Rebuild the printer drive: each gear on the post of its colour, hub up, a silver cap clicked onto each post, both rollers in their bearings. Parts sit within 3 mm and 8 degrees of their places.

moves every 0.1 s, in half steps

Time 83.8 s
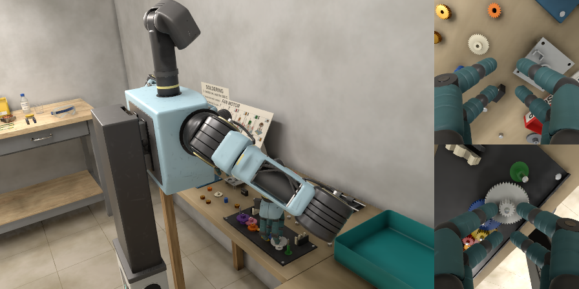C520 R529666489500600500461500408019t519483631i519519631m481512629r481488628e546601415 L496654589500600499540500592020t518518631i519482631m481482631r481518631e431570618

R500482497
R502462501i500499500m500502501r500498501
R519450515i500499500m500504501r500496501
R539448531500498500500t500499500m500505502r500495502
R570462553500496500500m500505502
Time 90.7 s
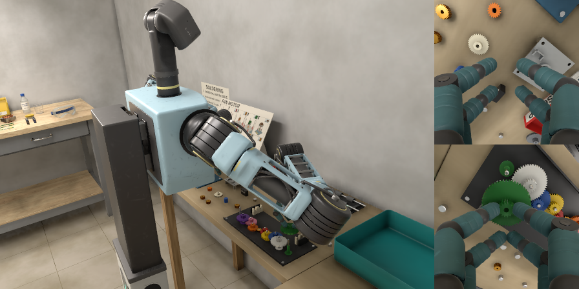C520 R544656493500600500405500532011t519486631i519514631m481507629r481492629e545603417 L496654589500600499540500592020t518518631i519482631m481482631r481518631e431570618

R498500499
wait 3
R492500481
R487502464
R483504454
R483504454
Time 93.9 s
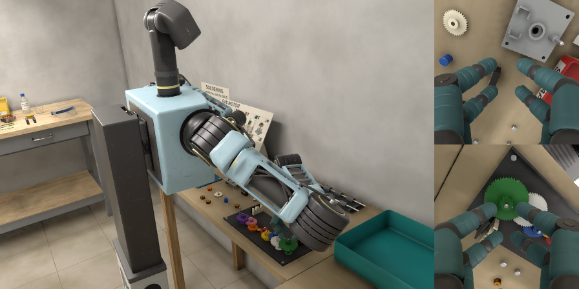C520 R541660485500600500405500532020t519482631i519518631m481512629r481487629e541601409 L511656587500600500564500577020t518518631i519482631m481482631r481518631e448568618

Rm500505502r500495502 L588508483500548500500
R498496499m500505501r500495501 L586508484501548498500
Rm500504501r500497501 L589510484500548497500
Rr500498501 L588508485500548497500
L588508485500548497500
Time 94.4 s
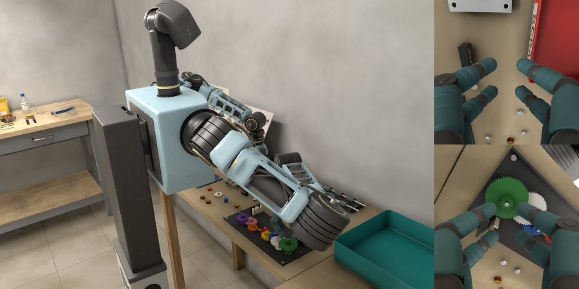C520 R541660485500600500405500532020t519482631i519518631m481518630r481482631e542601409 L530658584499600500586501550020t518518631i519482631m481482631r481518631e466570614

L586508484501548498500
L586510484501548498500
L586510484501548498500
L588510485500548497500
L588508485500548497500
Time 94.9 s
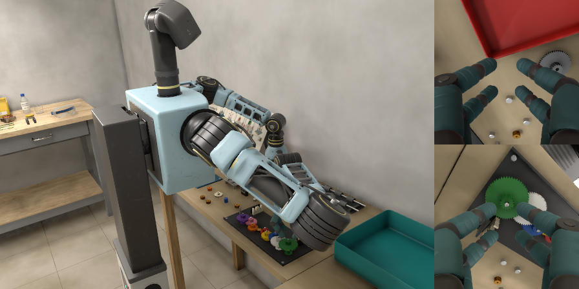C520 R541660485500600500405500532020t519482631i519518631m481518631r481482631e542601409 L549661580499600500598501518020t518518631i519482631m481482631r481518631e482573605

L587508487500548497500
L582510486501546498500
L574512487501544498500
L556520491501532498500
L535526494501520498500
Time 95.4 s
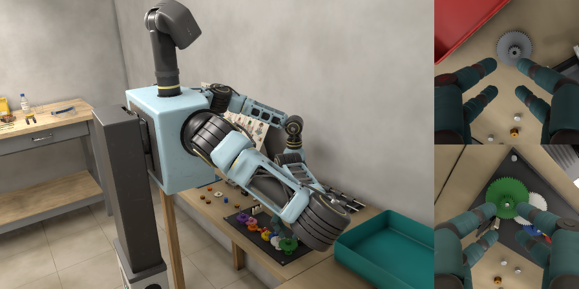C520 R541660485500600500405500532020t519482631i519518631m481518631r481482631e542601409 L564664578499600499599501488020t518518631i519482631m481482631r481518631e494579592

L516522500
R497498500
L499504502
hold
hold
hold
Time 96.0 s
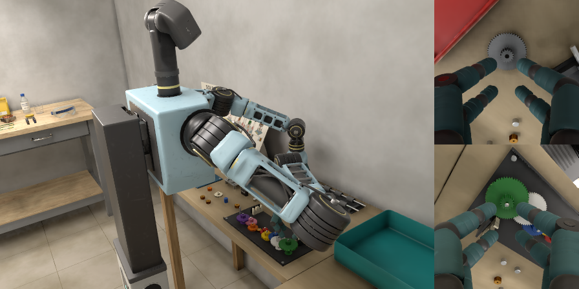C520 R541659485500600500405500532020t519482631i519518631m481518631r481482631e542601409 L566666578500600500599500486020t518518631i519482631m481482631r481518631e496582589

hold
hold
R497498500 L496498502
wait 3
L497514500
L497528500
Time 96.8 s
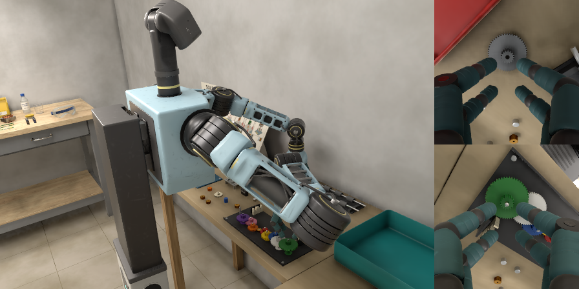C520 R541659485500600500405500532020t519482631i519518631m481518631r481482631e542601409 L566666578500600500599500486020t518518631i519482631m481482631r481518631e496582589

L497534500
L497532500
hold
hold
L497502500
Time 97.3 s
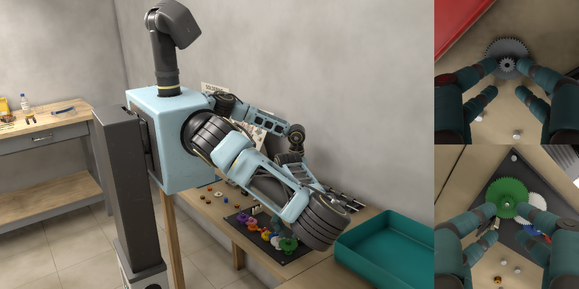C520 R541659485500600500405500532020t519482631i519518631m481518631r481482631e542601409 L566672578500600500599500486020t518518631i519482631m481482631r481518631e496585586

Lt500495500i500505500m500505500r500495500
hold
Lt500498500i500502500m500502500r500498500
Lt500497499i500505498m500505498r500495498
Li500506498m500505498r500494498
Lt500496499i500507498m500506498r500493498
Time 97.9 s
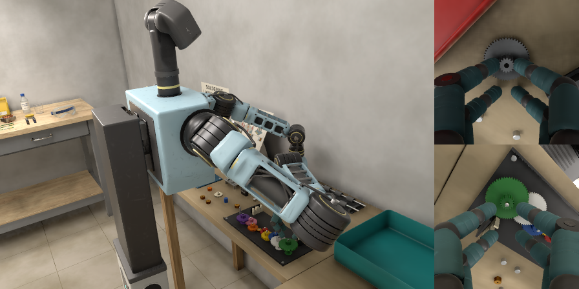C520 R541659485500600500405500532020t519482631i519518631m481518631r481482631e542601409 L566672578500600500599500486012t518514631i519486631m481488630r481512630e496585586

hold
Lt500496499
hold
hold
L497482500
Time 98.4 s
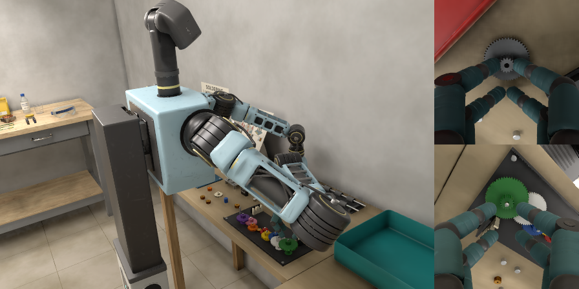C520 R541659485500600500405500532020t519482631i519518631m481518631r481482631e542601409 L566672578500600500599500486011t518514631i519486631m481491629r481508629e496585586

L492466497
L475454483498506499500
L450454463498512499500e473452550
L424464445500520500500
L405472430500524500500
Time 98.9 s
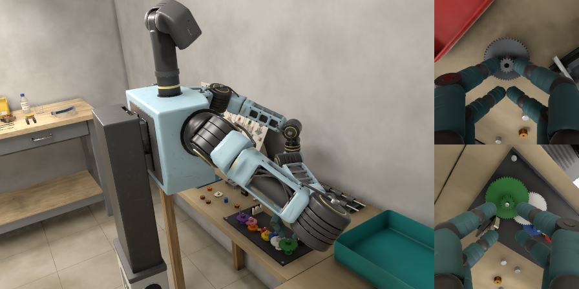C520 R541659485500600500405500532020t519482631i519518631m481518631r481482631e542601409 L562666575501600500598499482011t518514631i519486631m481491629r481508629e493578594

L394480421499526502500
L392482417499528502500
L392484417499528502500
L392484417499528502500
L391486419499526502500
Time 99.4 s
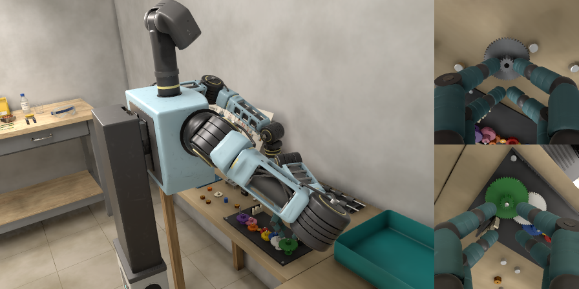C520 R541659485500600500405500532020t519482631i519518631m481518631r481482631e542601409 L539661557501600500592499462011t518514631i519486631m481491629r481508629e486572601

L392484417499526502500e498482503
L392484417500528503500e505484497
R497498500 L392484417500528503500
L392484417500528503500
L391484419499528502500
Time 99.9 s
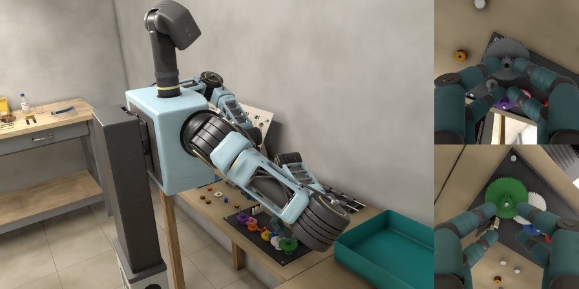C520 R541659485500600500405500532020t519482631i519518631m481518631r481482631e542601409 L517658540501600501583500445011t518514631i519486631m481491629r481508629e487569601

L394486421499526502500
L403488426499524502500
L423498442499520502500
L447506461499514502500
L471508479
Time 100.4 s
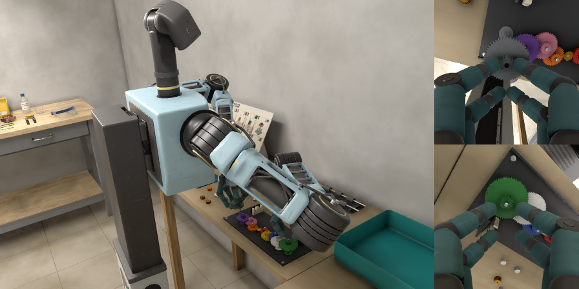C520 R541659485500600500405500532020t519482631i519518631m481518631r481482631e542601409 L500656526501600500574500432011t518514631i519486631m481491629r481508629e492571596

hold
hold
R497500500
hold
hold
L510500513
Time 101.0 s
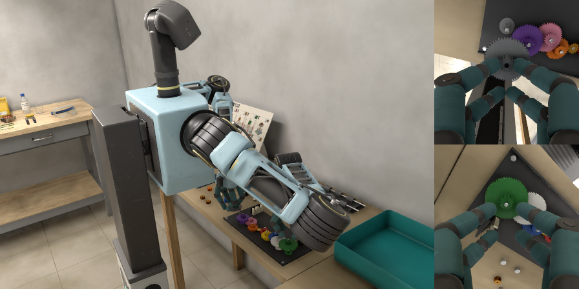C520 R541659485500600500405500532020t519482631i519518631m481518631r481482631e542601409 L498657525500600500573500431011t518514631i519486631m481491629r481508629e492572595

L521502525
L528504532e485486516
L526506531
L517508521
L507512511
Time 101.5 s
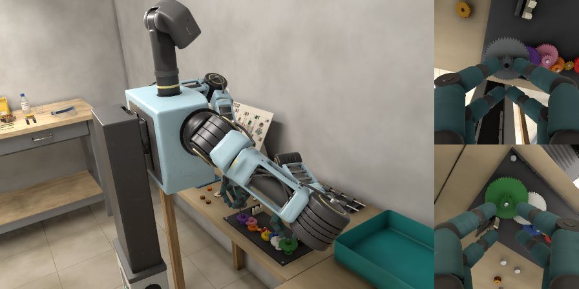C520 R541659485500600500405500532020t519482631i519518631m481518631r481482631e542601409 L503658530500600500573500431011t518514631i519486631m481491629r481508629e490570598

L499514504
L499514502
L497518500
L497522500
L497528500
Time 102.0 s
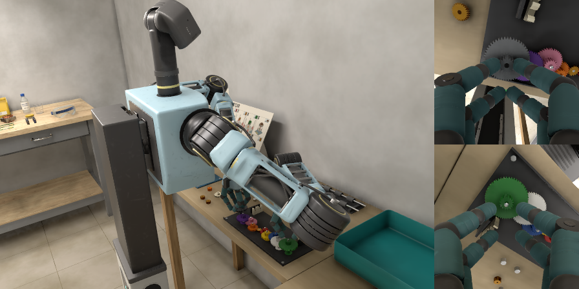C520 R541659485500600500405500532020t519482631i519518631m481518631r481482631e542601409 L503662531500600500573500431011t518514631i519486631m481491629r481508629e490572598

L497528500
L497522500
hold
hold
hold
hold
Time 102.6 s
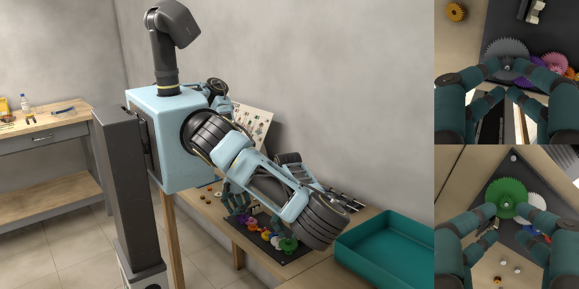C520 R541659485500600500405500532020t519482631i519518631m481518631r481482631e542601409 L503666531500600500573500431011t518514631i519486631m481491629r481508629e490575597

R502484497 Lt500498499i500503499
R510470490 L497496500t500501500i500499500
R534462473 L497482500t500502500i500498500m500498500r500502500
R558462456 L502464501t500504500i500496500m500495500r500505500
R575464444 L521456512
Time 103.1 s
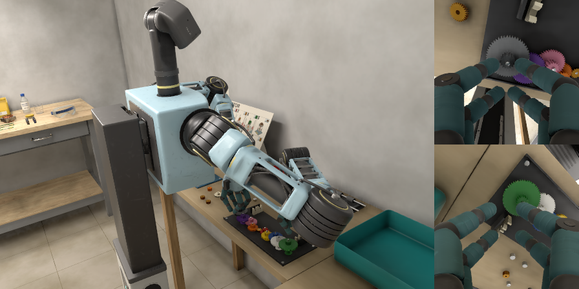C520 R547654480500600500405500532020t519482631i519518631m481518631r481482631e542596405 L504662531500600500573500431017t518517631i519484631m481489629r481510629e490574597

R578466440 L544458525500498500500t500502500m500495501r500506501
R568474446 L573478543500496500500m500495501r500506501
R551480461 L596496556500494500500i500499500m500496502r500505502e491482511
R530488478 L612510565500494500500m500496501r500504501
L616514569501494498500m500497501r500503501
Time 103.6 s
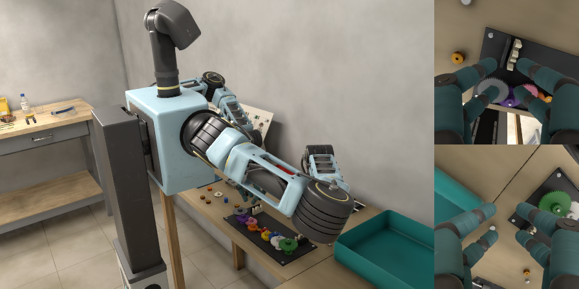C520 R559649471500600500405500532020t519481631i519518631m481518631r481482631e540588398 L521660541499600500575500434020t518518631i519482631m481483630r481517631e488569600

L618516567501494498500
R498498499 L615516568500492497500
L613516566
L604518562500494497500
L578526546501496498500
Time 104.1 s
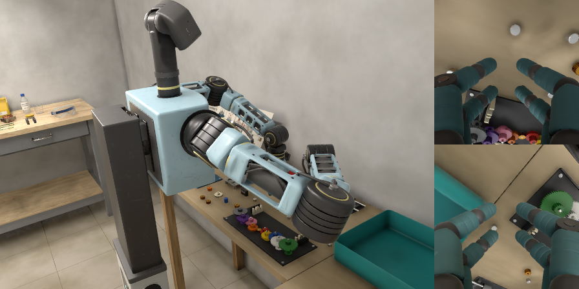C520 R560649471500600500405500532020t519481631i519518631m481518631r481482631e540588398 L543663553499600499577500437020t518518631i519482631m481482631r481518631e491573597

L548532530
L522526515
hold
hold
hold
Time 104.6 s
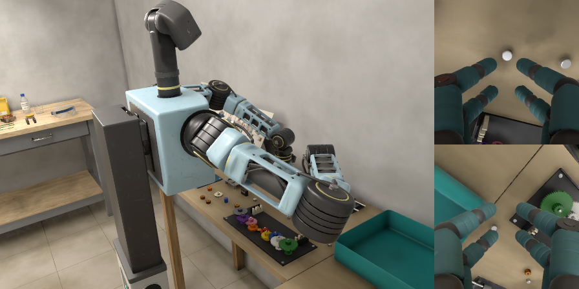C520 R560649471500600500405500532020t519481631i519518631m481518631r481482631e540588398 L549667557500600500578500438020t518518631i519482631m481482631r481518631e493577594

hold
L499516502
L499530502
L497536500
L497532500
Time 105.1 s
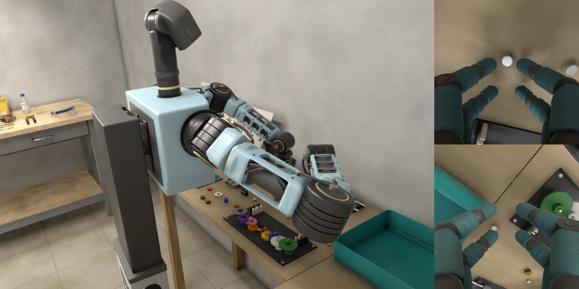C520 R560649471500600500405500532020t519481631i519518631m481518631r481482631e540588398 L549672557500600500578500438020t518518631i519482631m481482631r481518631e493579593

L497520500
hold
hold
Lt500496500i500505500m500504500r500496500
hold
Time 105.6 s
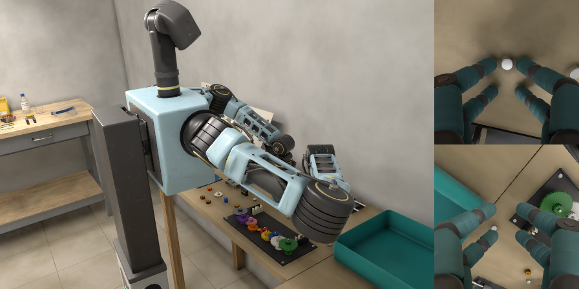C520 R559649471500600500405500532020t519481631i519518631m481518631r481482631e540588398 L549674557500600500578500438018t518516631i519482631m481483631r481517631e493580592

Lt500495500m500504500r500495500
Lt500499499i500503499r500498499
Lt500497499i500506498m500505498r500495498
Li500507498
Lm500504499
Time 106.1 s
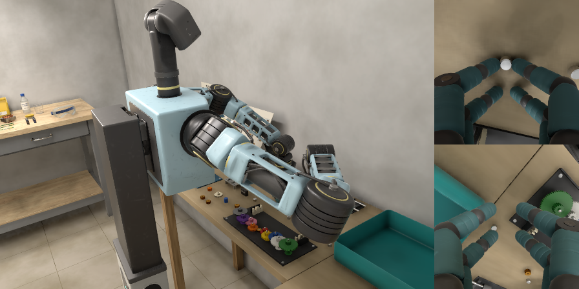C520 R560649471500600500405500532020t519481631i519518631m481518631r481482631e540588398 L549674557500600500578500438011t518513630i519486630m481489629r481511629e493580592

Lr500498500
Li500504499
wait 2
L497486500t500498500
L495470496500498500500
L485458480500492500500
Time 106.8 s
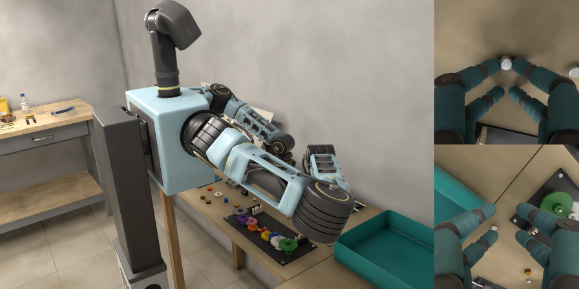C520 R560649471500600500405500532020t519481631i519518631m481518631r481482631e540588398 L549672557500600500578500438010t518513631i519486630m481490630r481510630e493579593

L468456457500486500500e502468504
L449464432500480500500
L436474414500474500500
L429484403500470500500
L426486401497468500500
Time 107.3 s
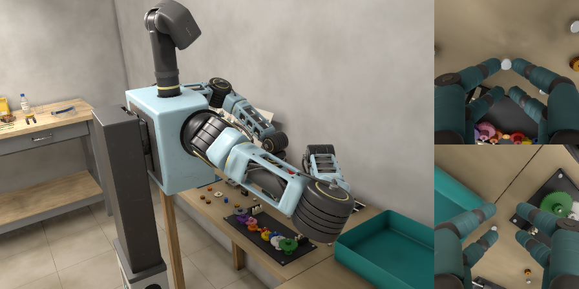C520 R560649471500600500405500532020t519481631i519518631m481518631r481482631e540588398 L541666545501600501585500448010t518513631i519486630m481490630r481510630e494574593

L424488399497468500500
L424486399499468502500t500497499i500504499m500501500r500499500
L424488396499468502500
L425488398499468502500
L427488402500470500500e531508445
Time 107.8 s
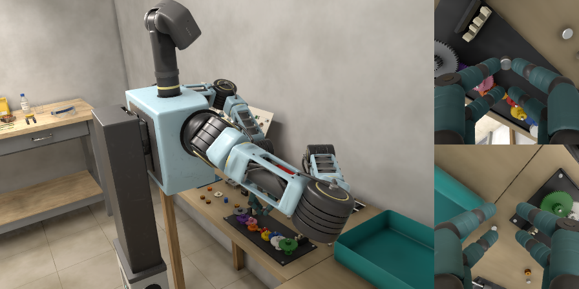C520 R560649471500600500405500532020t519481631i519518631m481518631r481482631e540588398 L525663522500600500596500471010t518512631i519486631m481491629r481509630e499575586

L434490410500472500500
L448498431500478500500
L463508453497486500500
hold
L491506493
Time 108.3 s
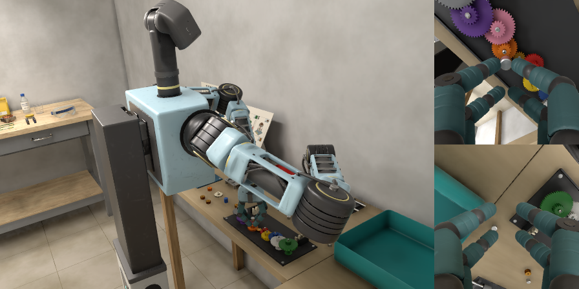C520 R560649471500600500405500532020t519481631i519518631m481518631r481482631e540588398 L515663508500600500599500485010t518512631i519486631m481491629r481509630e503577577

hold
hold
hold
L498502509
L499504514
L500508516
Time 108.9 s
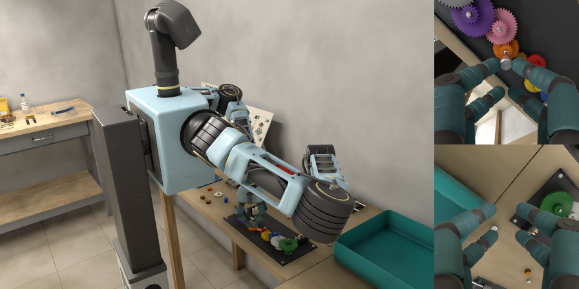C520 R560649471500600500405500532020t519481631i519518631m481518631r481482631e540588398 L515663509500600500599500485010t518512631i519486631m481491629r481509630e503578578

L500510510
L499512504
L497514500
L497514500
L497514500
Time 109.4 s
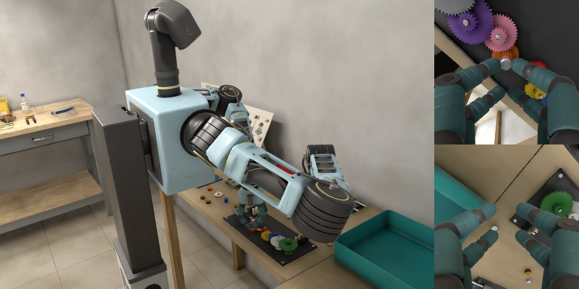C520 R560649471500600500405500532020t519481631i519518631m481518631r481482631e540588398 L515666510500600500599500485010t518512631i519486631m481491629r481509630e502579578

hold
hold
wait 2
Lt500498500i500502500
Lt500501500i500501500
Lt500502500i500498500m500498500r500502500
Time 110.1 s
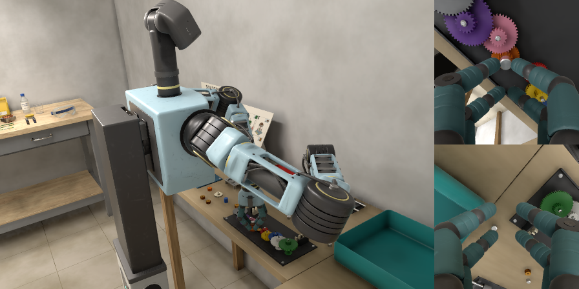C520 R560649471500600500405500532020t519481631i519518631m481518631r481482631e540588398 L515667510500600500599500485010t518512631i519486631m481491629r481509630e502580578

Lt500503500i500497500m500497500r500503500
Lm500497500r500503500
Lt500502500i500499500m500497500r500503500
Lm500496501r500504501
Lt500501500m500496501r500504501
L496496502t500501500
